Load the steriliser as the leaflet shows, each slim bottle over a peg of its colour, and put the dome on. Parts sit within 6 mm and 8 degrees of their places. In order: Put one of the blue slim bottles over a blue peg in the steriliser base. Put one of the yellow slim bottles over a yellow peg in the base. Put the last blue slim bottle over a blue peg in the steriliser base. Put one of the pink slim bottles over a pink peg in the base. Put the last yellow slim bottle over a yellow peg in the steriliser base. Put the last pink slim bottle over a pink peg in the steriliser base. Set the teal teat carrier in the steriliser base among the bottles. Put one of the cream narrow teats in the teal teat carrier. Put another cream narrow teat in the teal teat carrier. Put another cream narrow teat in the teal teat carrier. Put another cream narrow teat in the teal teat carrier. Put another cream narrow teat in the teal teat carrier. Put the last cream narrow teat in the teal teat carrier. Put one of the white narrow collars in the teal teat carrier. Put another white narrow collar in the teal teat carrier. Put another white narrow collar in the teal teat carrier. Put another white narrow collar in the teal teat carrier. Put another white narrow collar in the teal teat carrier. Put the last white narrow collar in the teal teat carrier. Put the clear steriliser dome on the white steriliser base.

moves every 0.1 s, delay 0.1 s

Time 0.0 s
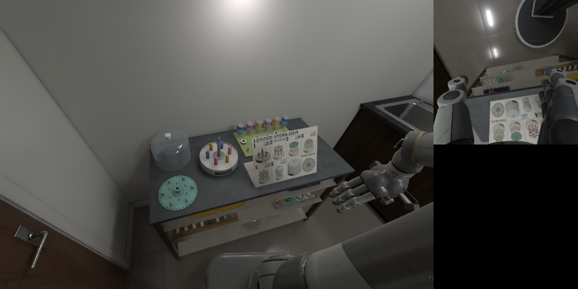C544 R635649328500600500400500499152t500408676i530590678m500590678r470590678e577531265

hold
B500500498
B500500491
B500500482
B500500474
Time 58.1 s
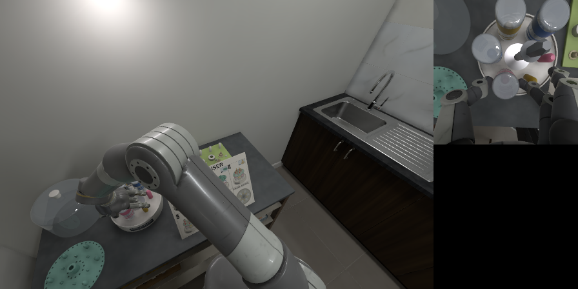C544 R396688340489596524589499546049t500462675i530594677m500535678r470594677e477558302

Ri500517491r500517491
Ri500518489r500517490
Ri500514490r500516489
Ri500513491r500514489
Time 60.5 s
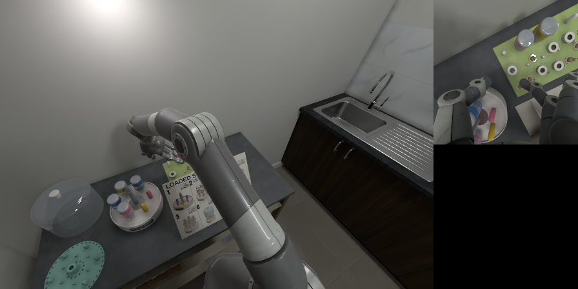C544 R427676407502597526600500493059t500458675i530622659m500540678r470622659e489567325

R536511538500510500500
R536511538500511501500
R535512539500511500500
R533511539501510500500
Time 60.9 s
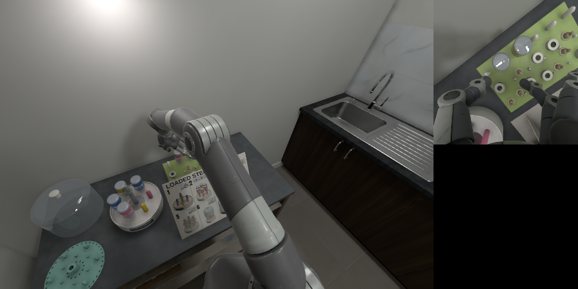C544 R444681424506597525597500476059t500458675i530622659m500540678r470622659e494574333

R529511536501509500500
R522509530500507500500
R515507521500505500500
R508505513501503500500
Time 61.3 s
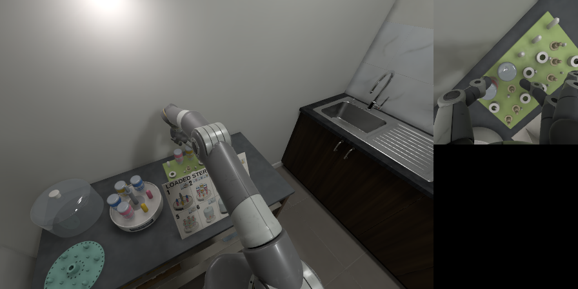C544 R455685439509597524593500464059t500458675i530622659m500540678r470622659e496587341

R504502506501502500500
R502501503
R501500502
hold
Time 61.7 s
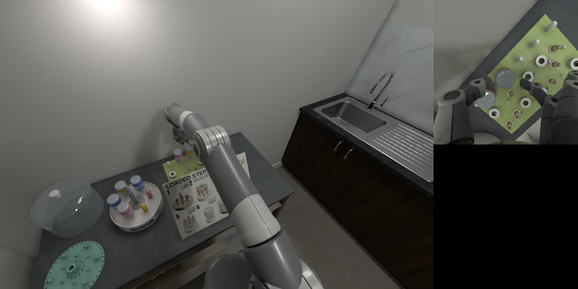C544 R457686442510597524593500462059t500458675i530622659m500540678r470622659e497591343

hold
R500510500t500498500m500502500
R500522501
R500526501500501500500
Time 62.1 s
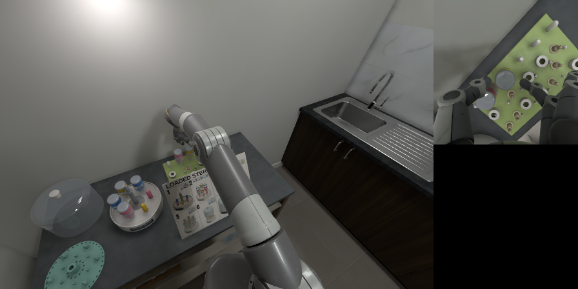C544 R457689442510597524593500462060t500457675i530622659m500541678r470622659e497592343

R500522500
R501514499
R501507500
R500504500
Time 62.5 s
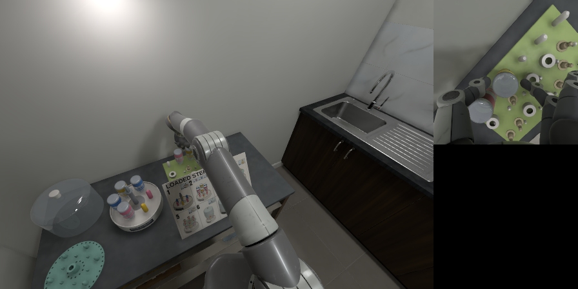C544 R457698442510597524592500461062t500456675i530622659m500541678r470622659e496597344

hold
hold
hold
Rt500508500i500502498m500492500r500502498
Rt500511500m500489500
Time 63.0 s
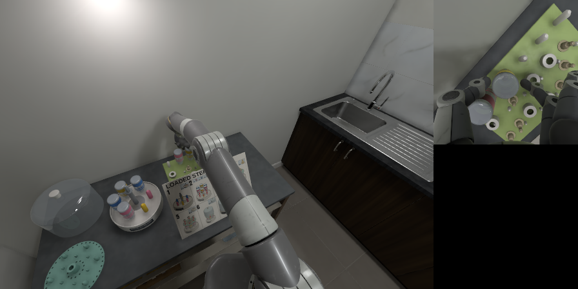C544 R457699442510597524592500461062t500456675i530622659m500541678r470622659e496598345

Rt500507501m500493501
Rt500503500i500502498m500496500r500502498
Rt500505499i500499501m500491498r500499501
Rt500509498i500495504m500485496r500495504
R501496500i500492506m500486496r500492506
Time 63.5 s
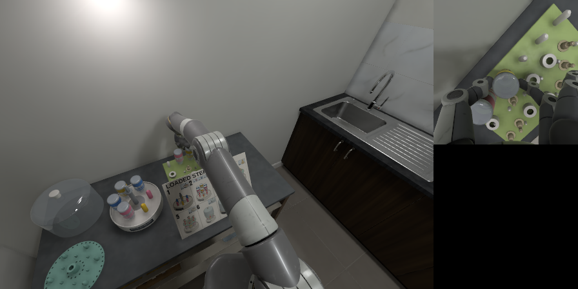C544 R457699442510597524592500461046t500464676i530620661m500533678r470620661e496598345

R501488500t500511497i500491506m500485496r500491507e505492499
R500475500t500511498i500492506r500492506e506486498
R500461500i500492505r500492505
R500453496500498500500i500492505r500496503
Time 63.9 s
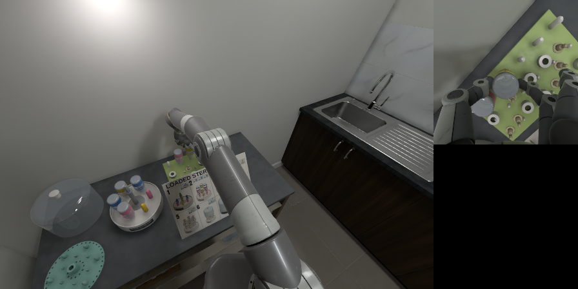C544 R457691442510596524592500461044t500465676i530611668m500532677r470611668e497594344

R502451490500496500500i500496503r500497502
R504459482500493500500i500495503r500496502
R505476472500489500500i500497502r500499500
R505489464499485499500i500502499r500499500
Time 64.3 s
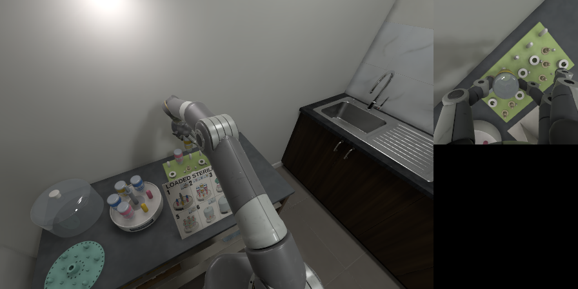C544 R458672436507596526595501470044t500465676i530604673m500532677r470605672e500578339

R502495460499483499500r500496502
R498497457499483500500
R495498456499483500500r500494503e516471481
R491498457499482500500
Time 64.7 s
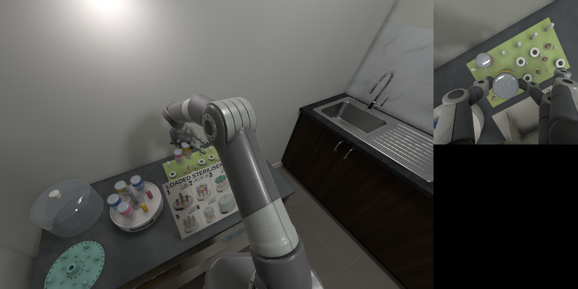C544 R458670418501596527600500495044t500465676i530605672m500532677r470602673e507559329

R487498459499482500500r500496502
R483498460499482500500
R479498462499482499500r500497501
R478498464499482499500
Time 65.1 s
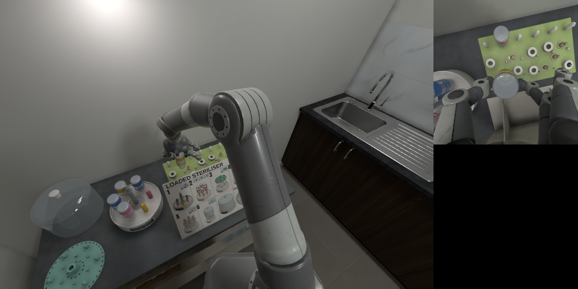C544 R451669400494596526597500524044t500465676i530606672m500532677r470597675e512549321

R476498465499482500500
R474497465500482501500r500499500
R473498466500482500500
R472498467499482500500e500498498
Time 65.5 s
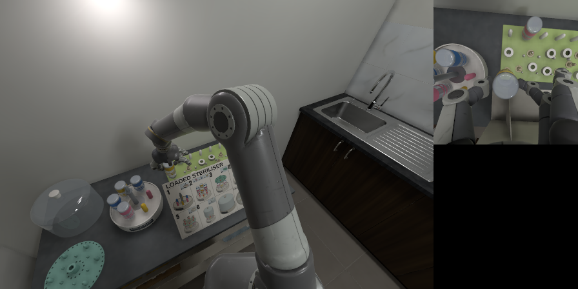C544 R440668384487596524587499550044t500465676i530606672m500532677r470595676e511545316

R472498467499482500500
R473498468500482500500
R472498467500482500500
R473499466499482500500
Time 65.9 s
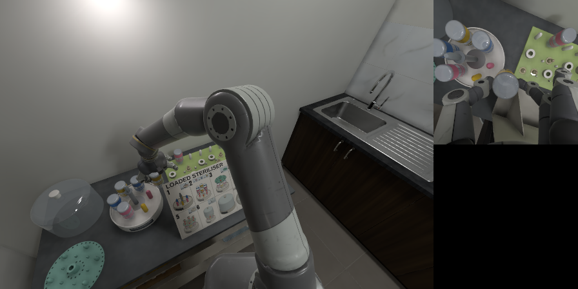C544 R427667369481596519569499572044t500465676i530606672m500532677r470595676e510545314

R475502466499482500500
R477504467499483500500
R481504471500486501500e496504503
R486505478500490501500
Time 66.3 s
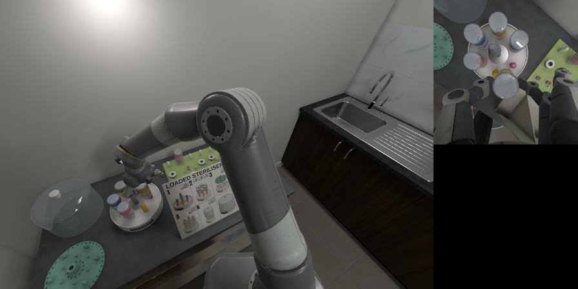C544 R416668354478597513547499588044t500465676i530606672m500532677r470595676e507545314

R493504486499493500500
R496502492499496500500
R498501496
R499501498500499500500
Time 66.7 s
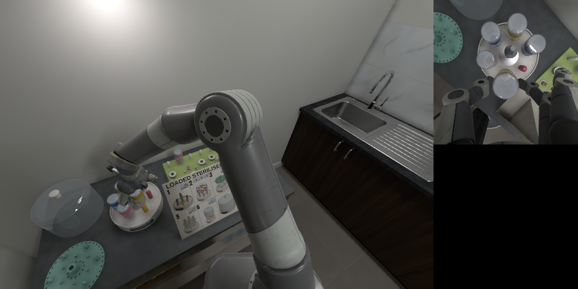C544 R412670348476597510539500592044t500465676i530606672m500532677r470595676e506547315

hold
hold
hold
R501501500
R501509499
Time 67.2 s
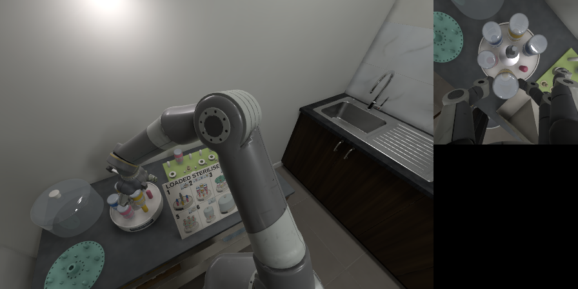C544 R412670348476597510538500592044t500465676i530606672m500532677r470595676e506547315

R501520499
R500529500
R500532501
R501526500
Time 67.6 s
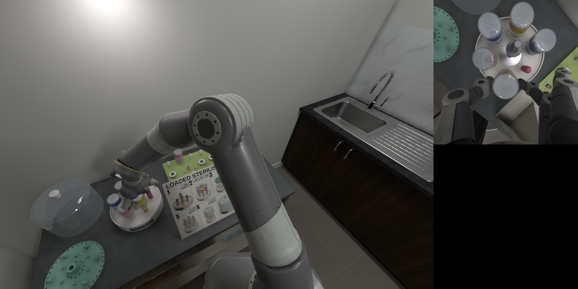C544 R412680348476597510538500592044t500465676i530606672m500532677r470595676e503550317

R501517500
R500510500
R500505500
R500503500
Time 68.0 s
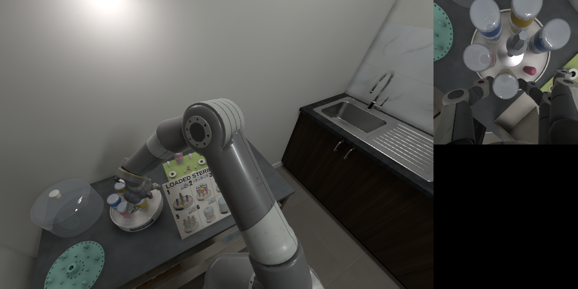C544 R412687348476597510538500592044t500465676i530606672m500532677r470595676e499554319

hold
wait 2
R501500500t500505499i500501499m500493499
Rt500501500i500501500m500499500
Rt500498500m500501500
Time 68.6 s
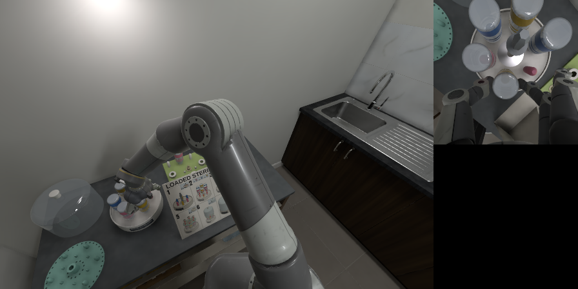C544 R412688348476597510538500592044t500465676i530606672m500532678r470595676e499554319

Rt500497500m500502500
Rt500496500m500503500
Rt500494500i500505497m500505500r500509496
Ri500512492m500505500r500519490
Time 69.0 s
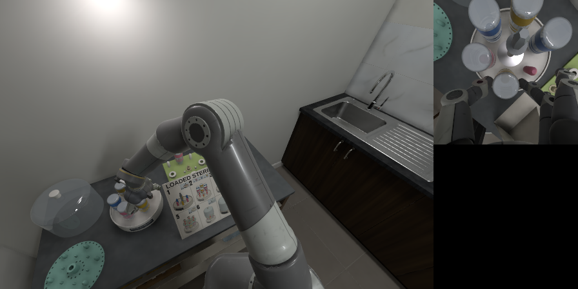C544 R412688348476597510538500592051t500462676i530606671m500536678r470595676e499554319

Ri500512491r500520488
Ri500507494r500516489
Ri500505496r500513490
R500496500i500505496r500509493
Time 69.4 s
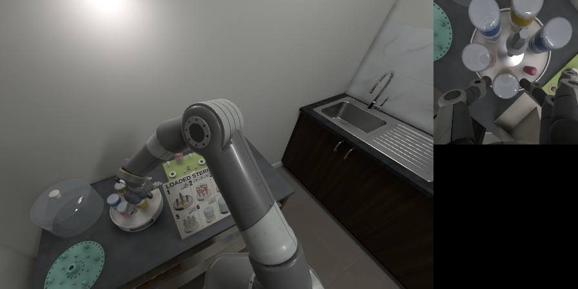C544 R412688348476597510538500592059t500458676i530615665m500540678r470616664e499554319

R500489500r500506495
R501477501i500505496
R501465503i500505496e517487495
R505466514500502500500i500505496r500501499
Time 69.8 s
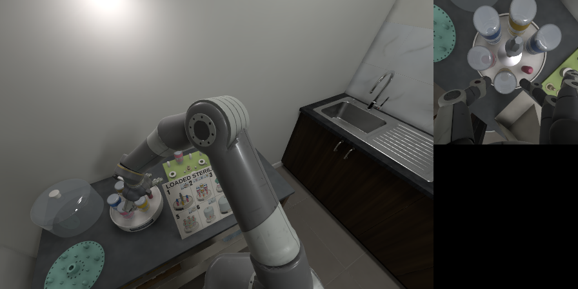C544 R413680348476597510538500592059t500457676i530619662m500540678r470624658e501551318

R511480533500505500500i500505496
R515494545499507500500
R516503550499507500500
R516507550500507500500
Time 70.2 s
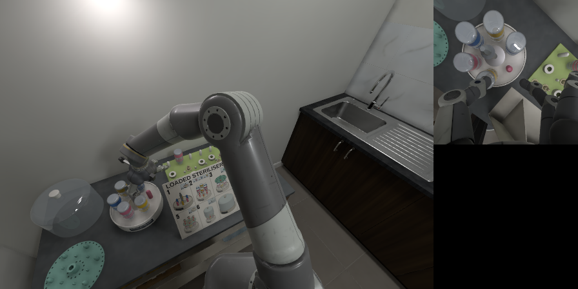C544 R418673364477597512546500589059t500457676i530623658m500540678r470624657e507550319

R516508549501507500500i500502498
R517508549501507500500e507517520
R517509549500507500500
R517509550500508500500
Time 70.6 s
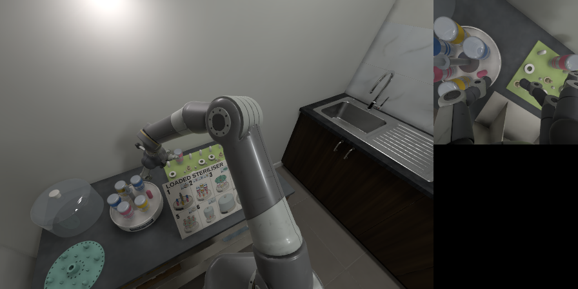C544 R425676386479597514555500584059t500457676i530623659m500540678r470624657e510557328

R516509549501508501500
R516508548501507501500
R517508549501507500500
R517508549501507500500i500503497
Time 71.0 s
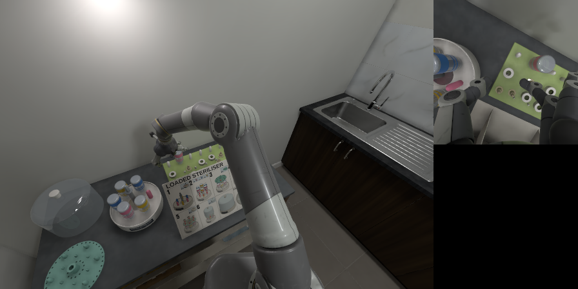C544 R433680408480597516564500577059t500457676i530623659m500540678r470624657e511566337

R515509548501507500500
R514509543501507500500
R511508534501505500500
R508506523501503500500
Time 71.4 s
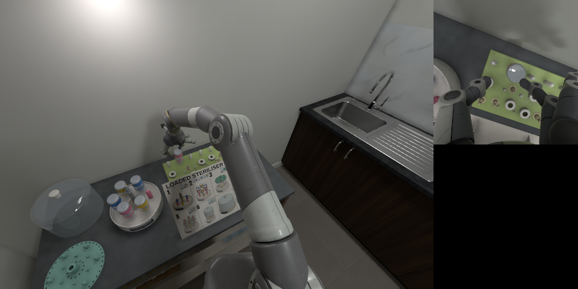C544 R439684428482597518572500570059t500457676i530622659m500540678r470624657e510579344

R504504513501502500500e501512506
R502502507
R501501504
R500501501500501500500
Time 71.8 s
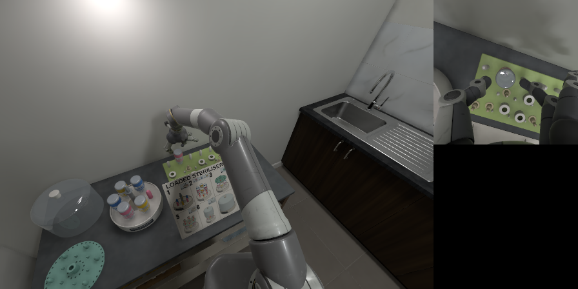C544 R441686434483597519573500568059t500457676i530622659m500540678r470624657e510586346

R500500500
hold
hold
hold
R500511500500499500500t500498500m500502500
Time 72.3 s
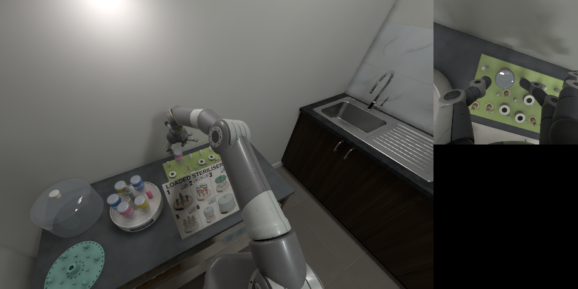C544 R441686434483597519574500567059t500457676i530622659m500540678r470624657e510586347

R500522500
R500526501
R500522501
R500515500
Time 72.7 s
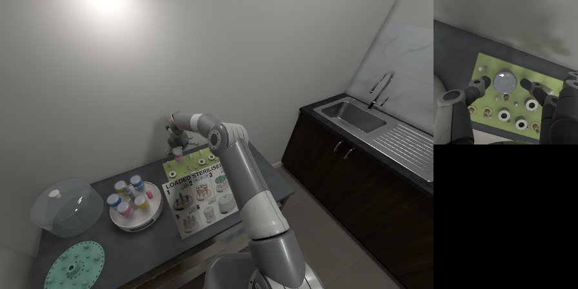C544 R441695434483597519573500568062t500456676i530622659m500541678r470624657e509590348

R500508499
R500504500
hold
R500500500
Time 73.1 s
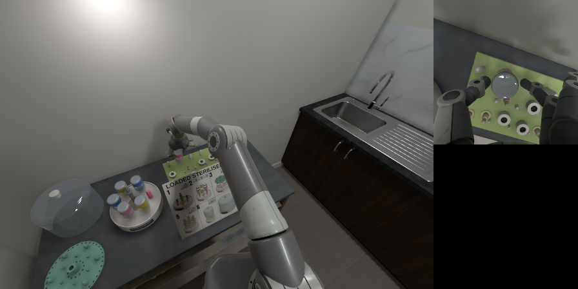C544 R441699434483597519573500568063t500456676i530622659m500542678r470624657e509593349

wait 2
Rt500504500i500502498m500496500
Rt500512500m500488500
Rt500512500
Rt500504499i500502498m500495499r500499501
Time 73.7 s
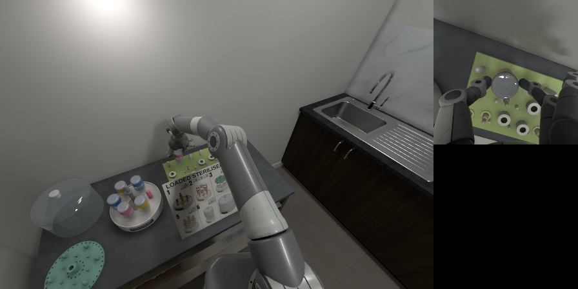C544 R441699434483597519573500568051t500461676i530622660m500535678r470624657e509593349

Rt500505499i500499500m500491498r500494505
Rt500508498i500496504m500485496r500493506
R500499500t500509498i500493505r500492506
R500492500t500511497i500493505m500486496r500492506
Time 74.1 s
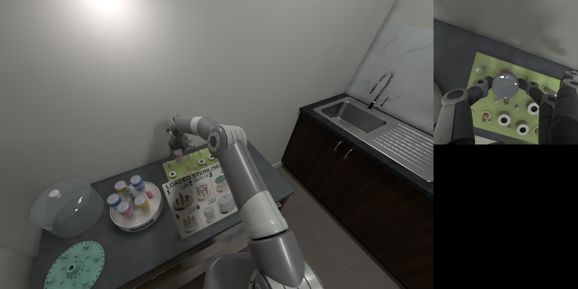C544 R441699434483597519573500568045t500464676i530617664m500532678r470619661e509593349

R500483500i500492506r500492506
R500471499t500511498i500492505r500492505
R500461497i500493504m500486496r500492505
R498458489i500497502r500492505
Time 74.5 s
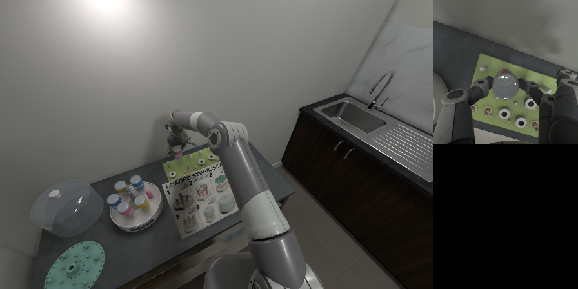C544 R441689434482596520573500568044t500465675i530607670m500532678r470609668e509589347

R495463477i500495503r500492505
R494476464i500495503r500492505e508464484
R494487454i500497501r500492504
R497492451i500498501
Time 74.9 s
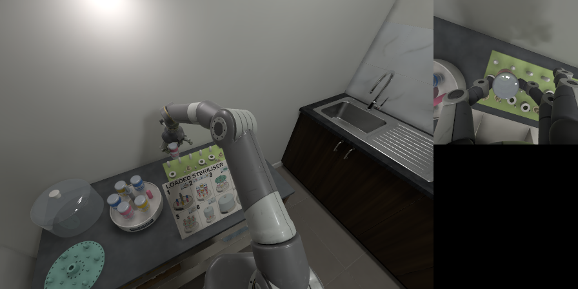C544 R439676422482596520573499568044t500465676i530602674m500532678r470600674e512573341

R498492450i500498501
R499493450i500496502r500497501
R498493450
R494493451e501476477
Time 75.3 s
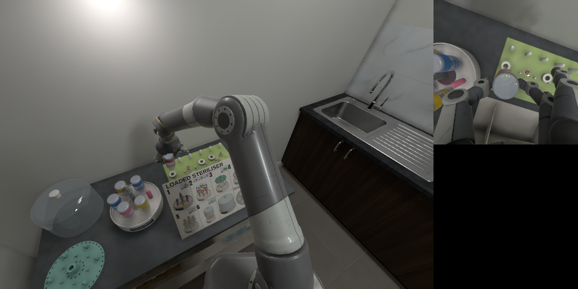C544 R438672399482596520574499568044t500465676i530599675m500532678r470595676e514557330

R489493452e498481478
R482493455e491485479
R475494459i500498500e486490481
R467496465e482497487
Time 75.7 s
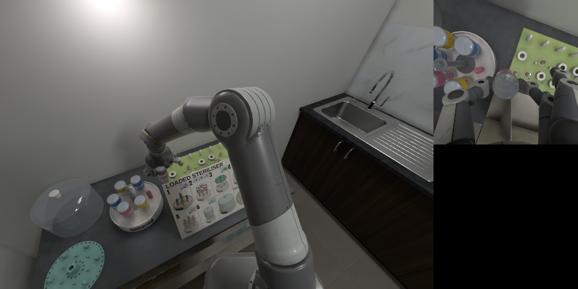C544 R431669378482596520574500568044t500465676i530598675m500532678r470594676e512548319

R464498472
R469501480i500499501
R477504488
R485504494
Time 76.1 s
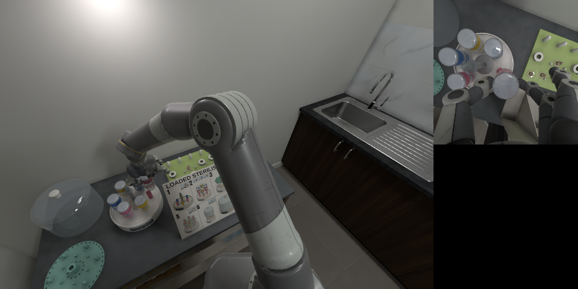C544 R417669367483597519573499568044t500465676i530596676m500532678r470594676e504548315

R492502497
R496500498
R498500499
hold
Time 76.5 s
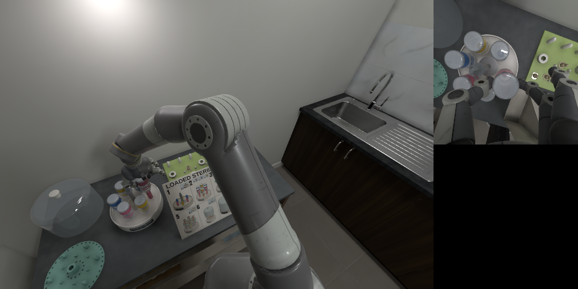C544 R414670366483597519573500568044t500465676i530595677m500532678r470594676e500550315

hold
hold
hold
R500510500
R500521500
